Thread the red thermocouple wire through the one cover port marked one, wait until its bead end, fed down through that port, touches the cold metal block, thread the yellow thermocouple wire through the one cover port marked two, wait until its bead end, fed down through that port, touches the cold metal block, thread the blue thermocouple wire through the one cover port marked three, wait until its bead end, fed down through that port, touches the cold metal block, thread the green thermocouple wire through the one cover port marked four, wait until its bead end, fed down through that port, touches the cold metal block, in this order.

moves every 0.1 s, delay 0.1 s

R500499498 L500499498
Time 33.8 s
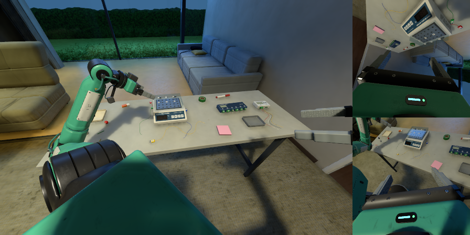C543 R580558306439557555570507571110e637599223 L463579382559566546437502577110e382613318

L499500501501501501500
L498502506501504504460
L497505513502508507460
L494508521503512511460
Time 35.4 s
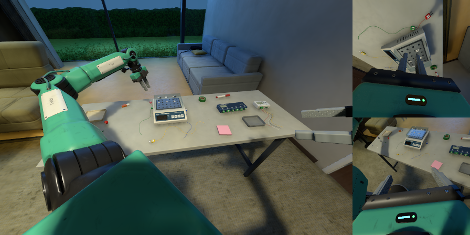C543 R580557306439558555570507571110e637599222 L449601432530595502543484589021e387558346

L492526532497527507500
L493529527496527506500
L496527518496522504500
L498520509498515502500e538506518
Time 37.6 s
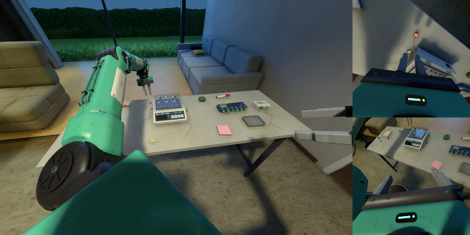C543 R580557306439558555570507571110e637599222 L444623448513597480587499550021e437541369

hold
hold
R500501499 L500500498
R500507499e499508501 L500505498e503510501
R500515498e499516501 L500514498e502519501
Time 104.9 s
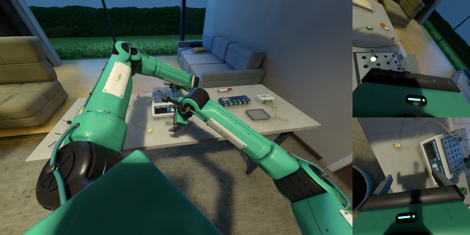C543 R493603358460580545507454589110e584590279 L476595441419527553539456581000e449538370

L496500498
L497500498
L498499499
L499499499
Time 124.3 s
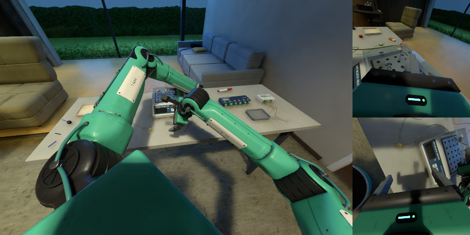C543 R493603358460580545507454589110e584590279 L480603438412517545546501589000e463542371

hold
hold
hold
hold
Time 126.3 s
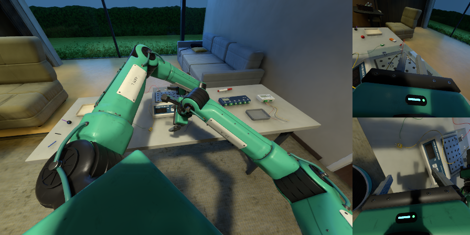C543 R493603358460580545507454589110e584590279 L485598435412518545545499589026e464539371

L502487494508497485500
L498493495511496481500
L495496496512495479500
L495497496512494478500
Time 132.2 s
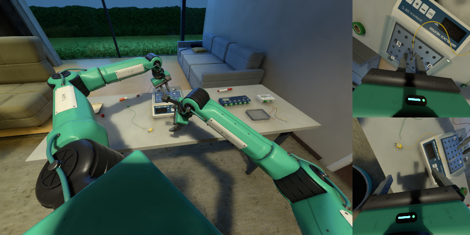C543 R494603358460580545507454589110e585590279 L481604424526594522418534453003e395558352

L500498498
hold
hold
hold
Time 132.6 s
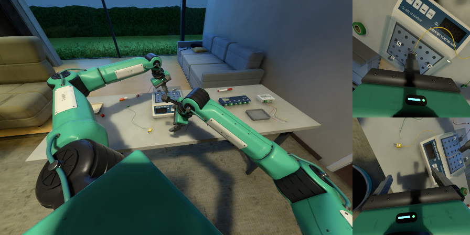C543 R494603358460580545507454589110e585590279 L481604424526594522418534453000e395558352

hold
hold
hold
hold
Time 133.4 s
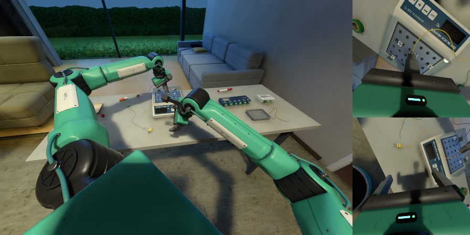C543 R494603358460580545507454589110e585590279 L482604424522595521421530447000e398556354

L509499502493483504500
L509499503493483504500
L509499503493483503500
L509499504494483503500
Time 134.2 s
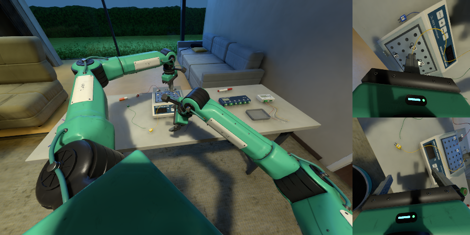C543 R493603358460580545507454589110e585590279 L489604428507600507457509410000e415549364

L504500506493486498500
L502500505493491495500
L500499503494497493500
L499498501495502492500
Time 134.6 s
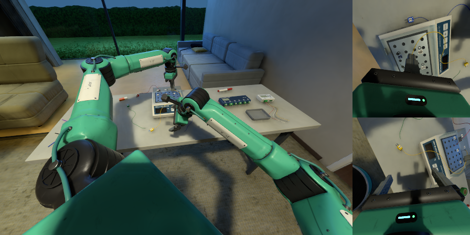C543 R493603358460580545507454589110e584590279 L491605431509600498476500403000e421549366

L499497499497503494500
hold
hold
hold
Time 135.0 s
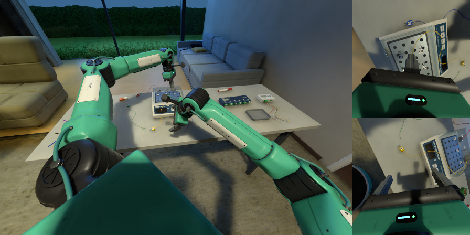C543 R493603358460580545507454589110e585590279 L490604432517598492474497403000e420551366

hold
hold
hold
hold
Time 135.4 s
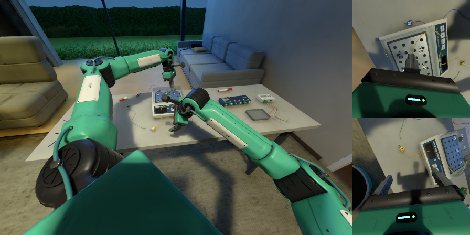C543 R493603358460580545507454589110e585590279 L490604432517598492474497403000e420551366

L499497498499502498500
L499495497498503494500
L498493496497504492500
L498493496497505491500
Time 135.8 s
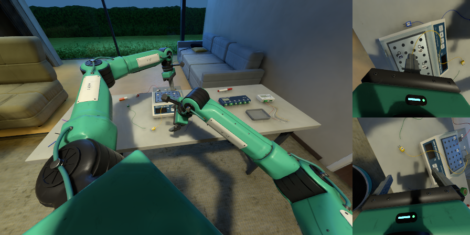C543 R493603358460580545507454589110e584590279 L490604432521597491472497404000e419551365

L498494497496506489500
L497495498496506489500
L496497499496505490500
L497498499497504491500
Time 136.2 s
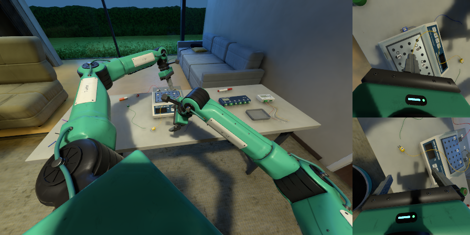C543 R493603358460580545507454589110e585590279 L489602431534592483463497407000e416553365

L499499499498503495500
hold
hold
hold
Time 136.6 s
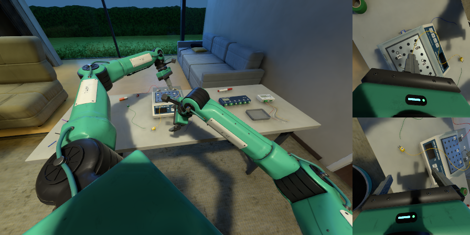C543 R493603358460580545507454589110e585590279 L488602431541589479459497409000e416555364

hold
hold
L500498499
hold
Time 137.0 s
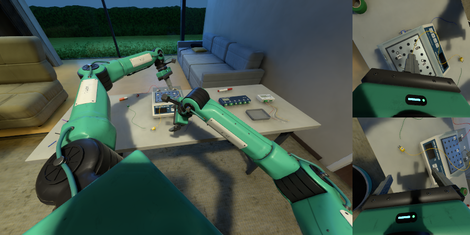C543 R493603358460580545507454589110e585590279 L488602431541589479459497409000e416555364

hold
hold
hold
hold
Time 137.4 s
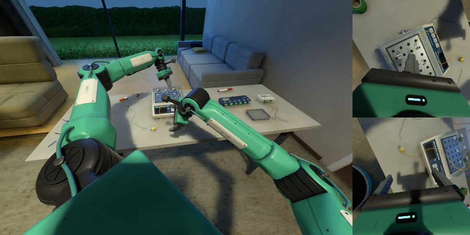C543 R493603358460580545507454589110e585590279 L488602431541589479459497409000e416555365

L500498499496501500500
L499497499492503500500
L499498500490505499500
L498499500491506497500
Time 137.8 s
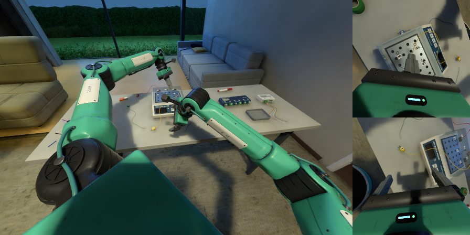C543 R493603358460580545507454589110e585590279 L488601431540587473457492410000e419555366

L497500500494506496500
L496501500496506495500
L496502499496507495500
L496502500497507495500
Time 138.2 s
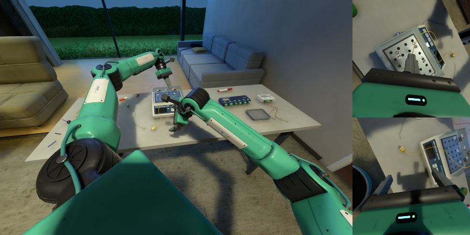C543 R493603358460580545507454589110e585590279 L487602432542581460448485416000e426556369

L497501500497507495500
L497500500497506495500
L497501500497505495500
L497501499498504496500
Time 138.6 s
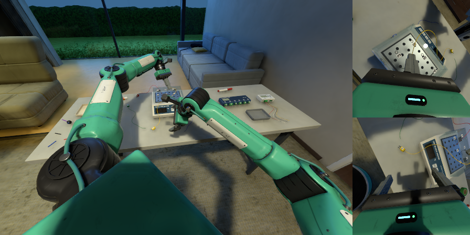C543 R493603358460580545507454589110e585590279 L485603433544576452439486422000e432558370

L498500498499503497500
L499499498500501499500
hold
hold
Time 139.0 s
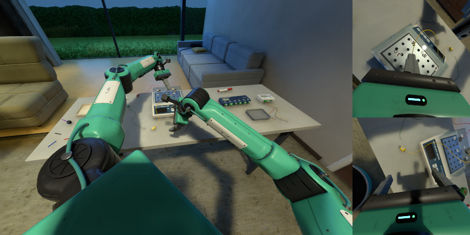C543 R493603358460580545507454589110e585590279 L484603433545573448435487425000e435560371

hold
hold
hold
hold
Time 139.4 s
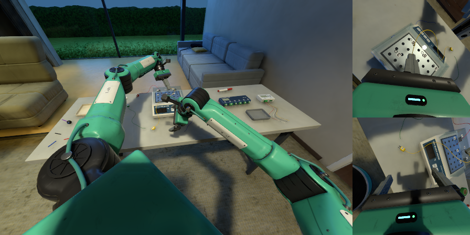C543 R493603358460580545507454589110e585590279 L484603433545573449435487425000e435560371

hold
hold
hold
hold
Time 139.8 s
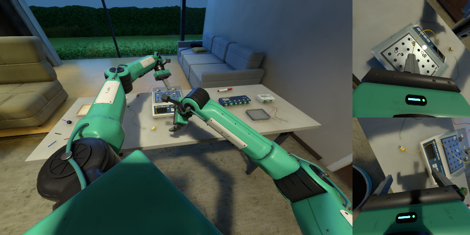C543 R493603358460580545507454589110e585590279 L484603433545573449435487425000e435560371

hold
hold
hold
hold
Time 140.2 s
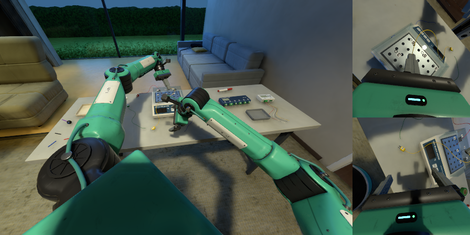C543 R493603358460580545507454589110e585590279 L484603433545573449435487425000e435560371

hold
hold
hold
hold
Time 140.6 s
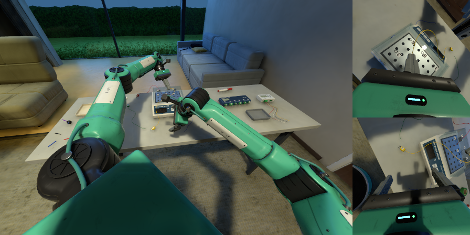C543 R493603358460580545507454589110e585590279 L484603433545573449435487425000e435560371

hold
hold
hold
hold
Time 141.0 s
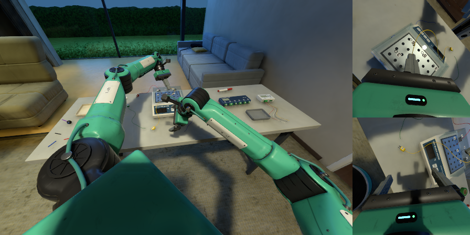C543 R493603358460580545507454589110e585590279 L484603433545573449435487425000e435560371

hold
hold
hold
hold
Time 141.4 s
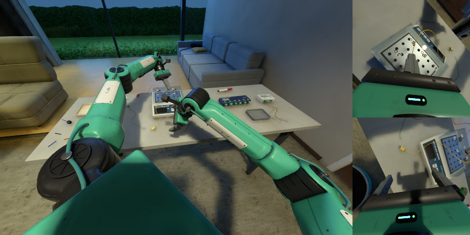C543 R493603358460580545507454589110e585590279 L484603433545573449435487425000e435560371

hold
hold
hold
hold
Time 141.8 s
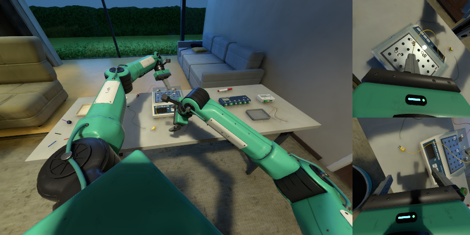C543 R493603358460580545507454589110e585590279 L484603433545573449435487425000e435560371

hold
hold
hold
hold
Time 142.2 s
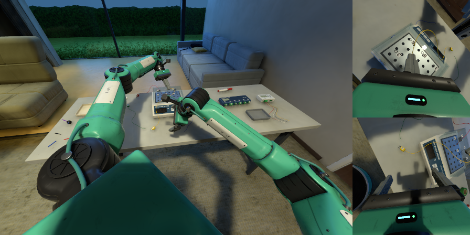C543 R493603358460580545507454589110e585590279 L484603433545573449435487425000e435560371

hold
hold
hold
hold
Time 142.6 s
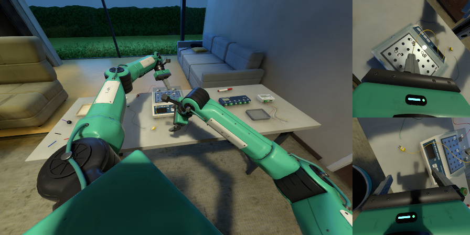C543 R493603358460580545507454589110e585590279 L484603433545573449435487425000e435560371

hold
hold
hold
hold
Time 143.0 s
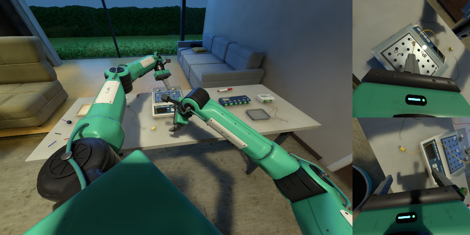C543 R493603358460580545507454589110e585590279 L484603433545573449435487425000e435560371

hold
hold
hold
hold
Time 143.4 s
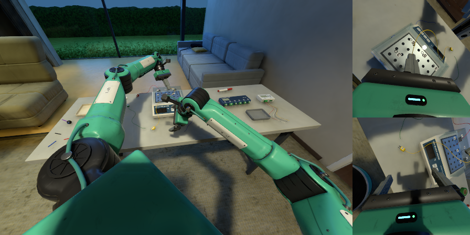C543 R493603358460580545507454589110e585590279 L484603433545573449435487425000e435560371

hold
hold
hold
hold
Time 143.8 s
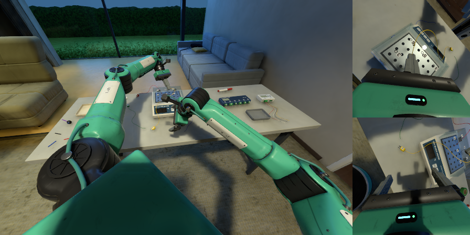C543 R493603358460580545507454589110e585590279 L484603433545573449435487425000e435560371

hold
hold
hold
hold
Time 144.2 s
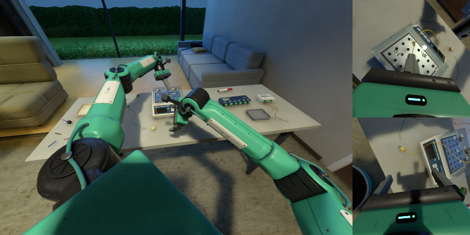C543 R493603358460580545507454589110e585590279 L484603433545573449435487425000e435560371

hold
hold
hold
hold
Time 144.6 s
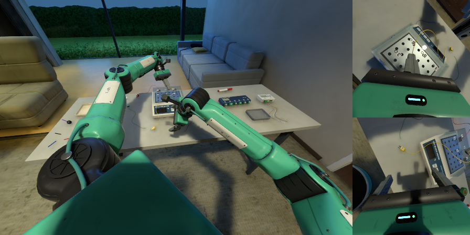C543 R493603358460580545507454589110e585590279 L484603433545573449435487425000e435560371

hold
hold
hold
hold
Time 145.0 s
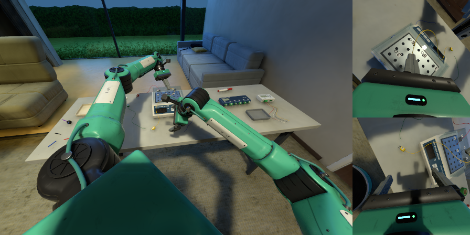C543 R493603358460580545507454589110e585590279 L484603433545573449435487425000e435560371

hold
hold
hold
hold
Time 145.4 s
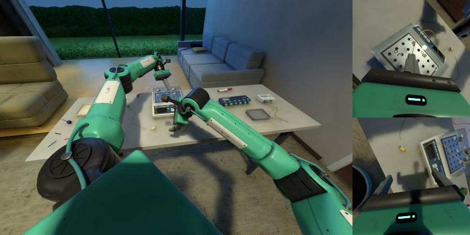C543 R493603358460580545507454589110e585590279 L484603433545573449435487425000e435560371

hold
hold
hold
hold
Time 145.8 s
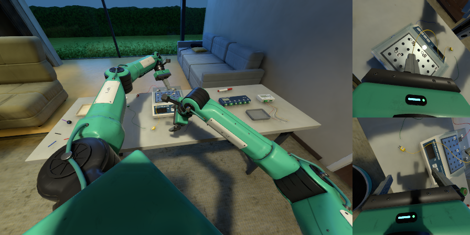C543 R493603358460580545507454589110e585590279 L484603433545573449435487425000e435560371

hold
hold
hold
hold
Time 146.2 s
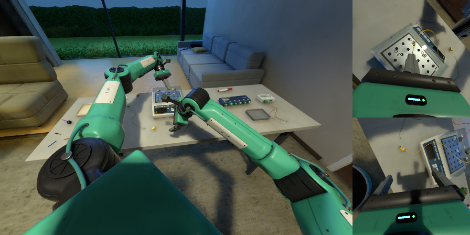C543 R493603358460580545507454589110e585590279 L484603433545573449435487425000e435560371

hold
hold
L500497498500500500514
L500496498
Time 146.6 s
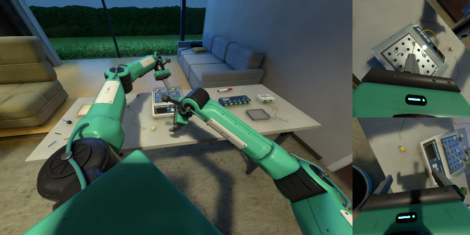C543 R493603358460580545507454589110e585590279 L484603433545573449435487425000e435560371

L499494499501501500500
L498490500503502501500
L498484499508505502500
L498480497513508502515e488482496
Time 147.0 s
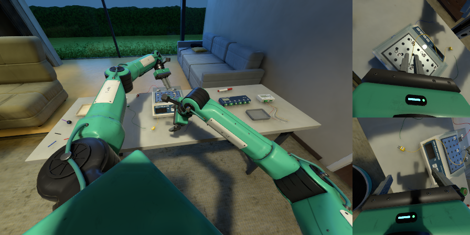C543 R493603358460580545507454589110e585590279 L484601434544574449434488426014e436559371

L499482495517511503500
L501485493519513504500
L502488493518514505500
L502488493518514506500
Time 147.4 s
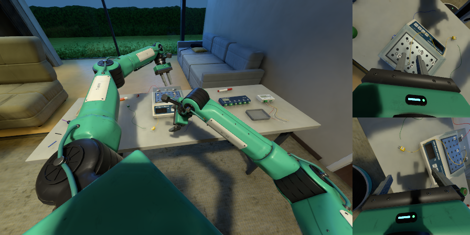C543 R493603358460580545507454589110e585590279 L484595433533586462424501436029e427552369

L502489493517514506500
L501489493516514506500
L501491495512512506500
L501493496508508505500
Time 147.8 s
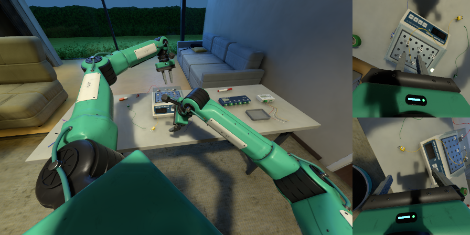C543 R493603358460580545507454589110e585590279 L485591430518596480411507455029e421548366

L501496497504504502500
hold
hold
hold
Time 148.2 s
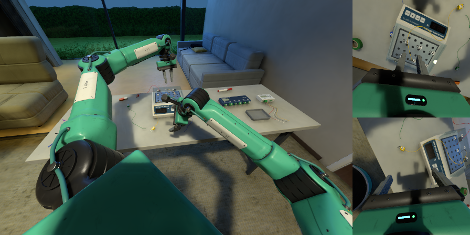C543 R493603358460580545507454589110e585590279 L485589430512598486408506462029e420547365

hold
hold
hold
hold
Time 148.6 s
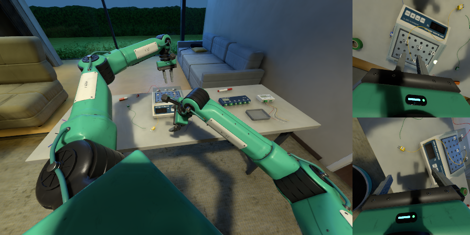C543 R493603358460580545507454589110e585590279 L485589429513598486408506462029e420547365

hold
hold
hold
hold
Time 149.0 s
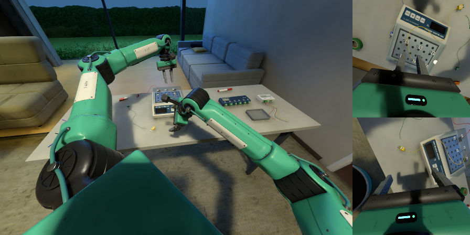C543 R493603358460580545507454589110e585590279 L485589429513598486408506462029e420547365

hold
hold
hold
hold
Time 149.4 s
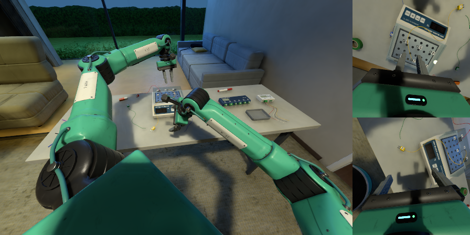C543 R493603358460580545507454589110e585590279 L485589429513598486408506462029e420547365

hold
hold
hold
hold
